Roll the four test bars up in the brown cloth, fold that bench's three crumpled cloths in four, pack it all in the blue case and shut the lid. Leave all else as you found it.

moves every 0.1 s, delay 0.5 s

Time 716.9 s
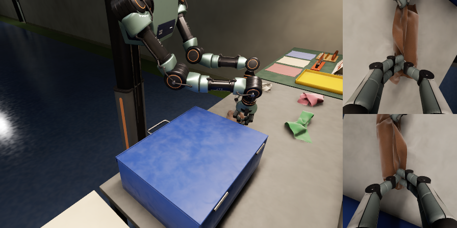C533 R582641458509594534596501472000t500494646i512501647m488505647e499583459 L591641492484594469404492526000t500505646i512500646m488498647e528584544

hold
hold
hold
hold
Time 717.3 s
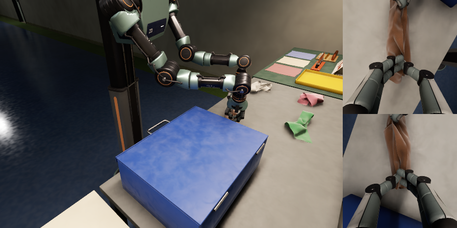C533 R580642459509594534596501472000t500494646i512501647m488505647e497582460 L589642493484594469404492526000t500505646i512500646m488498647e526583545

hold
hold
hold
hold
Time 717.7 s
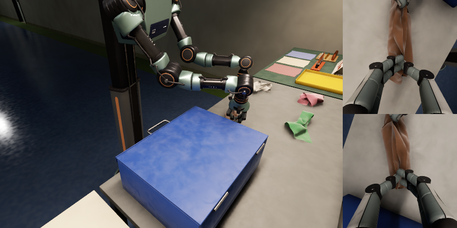C533 R578641460509594533596500472000t500494646i512501647m488505647e496583460 L588641493484594469404492526000t500505646i512500646m488498647e525584545

R494500502500500501500 L494500502500501501500
R492503503499499502500 L492503502499501502500
R492505503499499502500 L491506502499501502500
R492505503499499502500 L492506502500501502500
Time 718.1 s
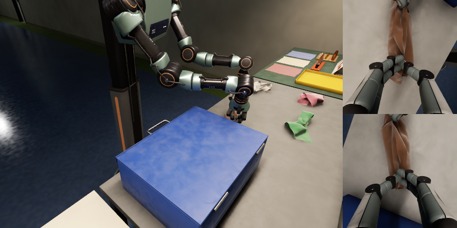C533 R580641459509594534596501472000t500494646i512501647m488505647e497582460 L589641493484594469404492526000t500505646i512500646m488498647e526583545

R492505502499499502500 L492506501500501502500
R492505502499499502500 L492506501500501502500
R492505503500499502500 L491507502500501502500t500470479
R492506503500499503500 L492506502500501502500
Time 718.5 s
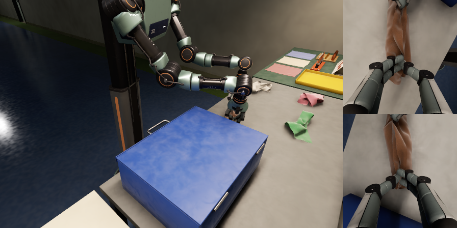C533 R577643460507594533596503473000t500494646i512501647m488505647e496583461 L586643493481593469404490527000t500505646i512500646m488498647e525584546

R492506502 L493506502
R493506502499500502500 L494506502500500502500
R493507502499500502500 L493507502
R493507503 L494507502500500501500
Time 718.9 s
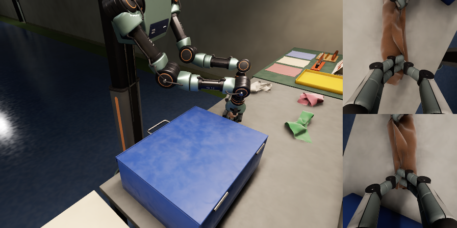C533 R574645461503595532597505474000t500494646i512501647m488505647e495584462 L583646494478593469405487528000t500505646i512501646m488497647e524585546

R495504502500500501500
L497501501
R499499500
hold
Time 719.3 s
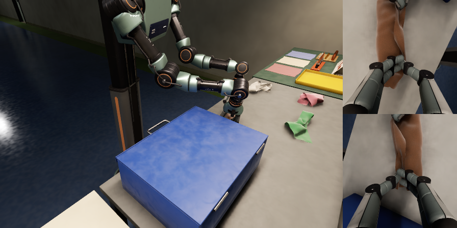C533 R572648461500595531596508475000t500494646i512501647m488505647e494584463 L581649494476592469405485528000t500505646i512501646m488497647e523585546

hold
hold
hold
hold
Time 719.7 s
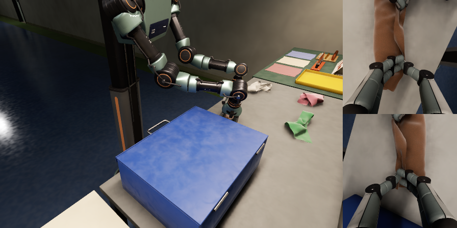C533 R571650462499595531596509475000t500494646i512501647m488505647e494584463 L580650495475592469405484529000t500505646i512501646m488498647e523586547

hold
hold
hold
hold
hold
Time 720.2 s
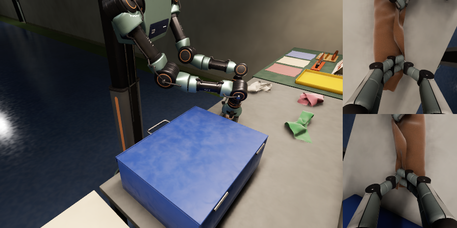C533 R571650462499595531596509475000t500494646i512501647m488505647e494584463 L580650495475592469405484529000t500505646i512501646m488498647e522586547

R496501501500499501500 L499500501
R494503502 L498501501
R494505503501500502500 L497502501
R494505503 L497503501
R494505502 L497504501
R494506502500500501500 L497504501
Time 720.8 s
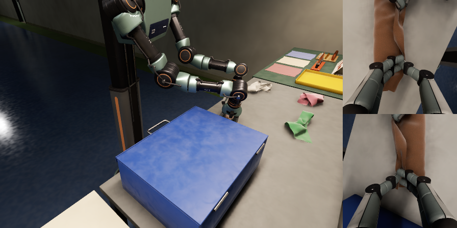C533 R570650462499595531596510475000t500494646i512501647m488505647e494584463 L580650495475592469405484529000t500505646i512501646m488498647e523586547

R495506502 L497505501
R497506501 L498506501
R498506501
hold
